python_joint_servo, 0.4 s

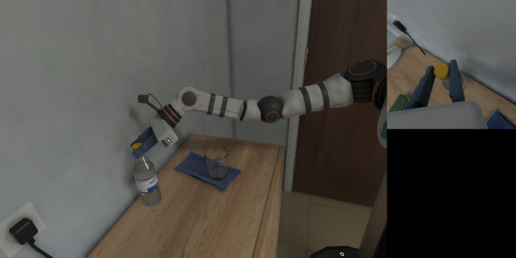R joints 65 27 42 -145 53 -25, 724 -335 206, 87 0 -50, 0 -100 0, 38. Torso joints 732. Camera 720 280 556, -24 -84 -48, -93 34 -12
arm.servo_j([1.142, 0.476, 0.733, -2.536, 0.934, -0.439])
arm.gripper.move(0.038)
torso.move(0.732)

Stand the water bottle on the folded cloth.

arm.servo_j([1.143, 0.478, 0.734, -2.536, 0.936, -0.438])
arm.gripper.move(0.026)
